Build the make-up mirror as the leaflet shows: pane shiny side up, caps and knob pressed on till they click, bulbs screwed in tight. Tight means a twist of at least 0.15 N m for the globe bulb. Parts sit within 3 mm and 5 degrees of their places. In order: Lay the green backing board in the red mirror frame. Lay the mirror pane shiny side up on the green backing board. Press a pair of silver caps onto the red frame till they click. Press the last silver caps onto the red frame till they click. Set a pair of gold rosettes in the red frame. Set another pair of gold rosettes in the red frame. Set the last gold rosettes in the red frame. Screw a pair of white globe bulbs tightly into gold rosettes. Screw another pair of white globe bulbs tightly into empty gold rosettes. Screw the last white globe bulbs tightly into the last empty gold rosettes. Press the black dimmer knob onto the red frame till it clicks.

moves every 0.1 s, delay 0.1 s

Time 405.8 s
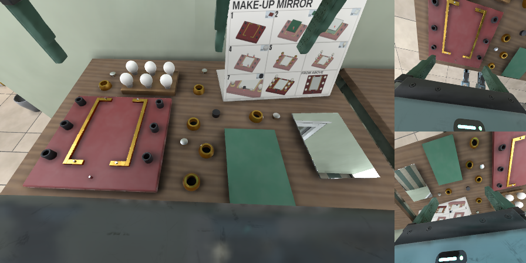C558 R521530300500600500400500503110e593494276 L432534302500600501600500497110e379483245

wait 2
L498500500500499500500
L495500500500498500500
L492500499501497499500
L489499499501496499500e494502491
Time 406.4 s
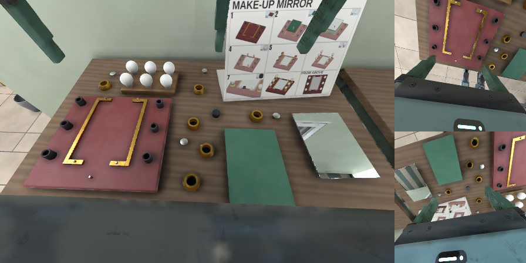C558 R521530300500600500400500503110e593494276 L430534302500600501600500500110e378483243

L486499499500495499500e494501489
L483500498500494499500e493503488
L481501497501493499500e490505486
L479501496501492498500e488507485
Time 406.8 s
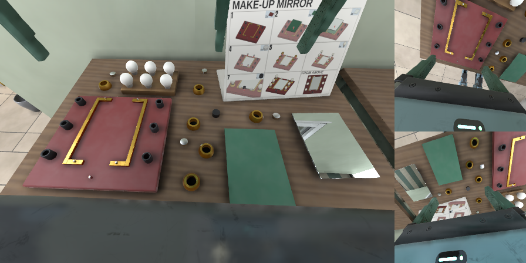C558 R521530300500600500400500503110e593494276 L423534301502600502600498509110e374485238

L477502496501492497500e488509484
L475504495500491497500e487511483
L475506494500490496500e486513482
L475507493500490496500e486514481
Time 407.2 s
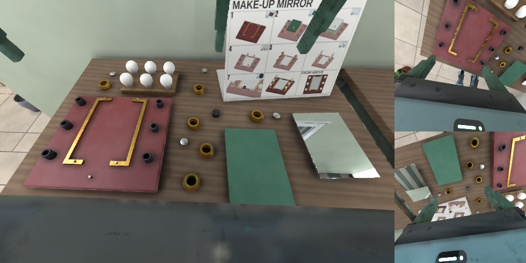C558 R521530300500600500400500503110e593494276 L412535299507600504597493523110e368490231

L476510492500490495500e486517482
L477512491499491494500e485520482
L479515491499491493500e485523484
L481517491498491493500e486525485
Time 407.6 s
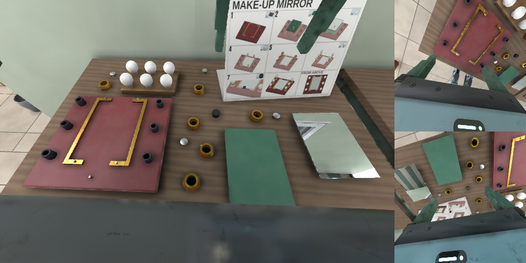C558 R521530300500600500400500503110e593494277 L402540295515599505592484537110e362499223

L484519492498492493500e487527488
L489521493497493492500e488528492
L494524494497494491500e489530495
L498526495496496491500e490531498
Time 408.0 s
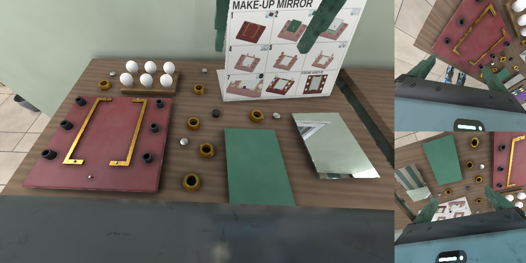C558 R521530300500600500400500503110e593494276 L396549292527596503584474548110e356511219

L503526497496497492500e491533501
L508526499496498492500e493533506
L512524501496499492500e494533507
L515521504497500493500e496532512
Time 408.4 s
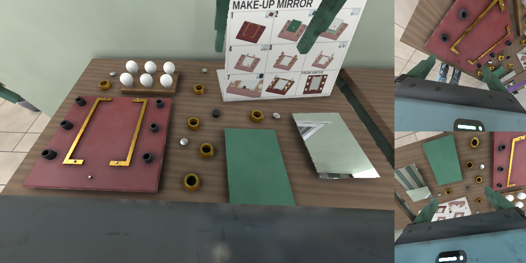C558 R521530300500600500400500503110e593494276 L399560291540592499578466552110e353526220

L517518507497500494500e497529516
L519516509497500495500
Re499500500 L522513511497500496500e502522522
L524511512498501497500e504519525
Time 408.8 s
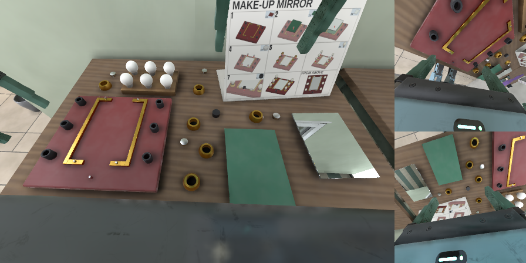C558 R521530300500600500400500503110e593494276 L406568295547588495575463554110e353537228

L527508514498502499500e505516529
L526507513498502500500e507511529
L525503512499502501500e508506528
L525502511499503502500e510503530
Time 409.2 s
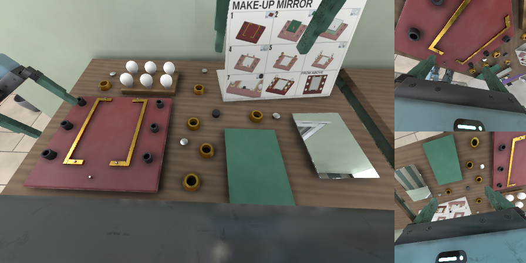C558 R521530301500600500400500503110e593494277 L418571300548587491577463553110e356542241

L525501511499503504500e510499529
L525499511500503505500e512495530
L523498510501503506500e511491526
L521498509501502507500e512489525
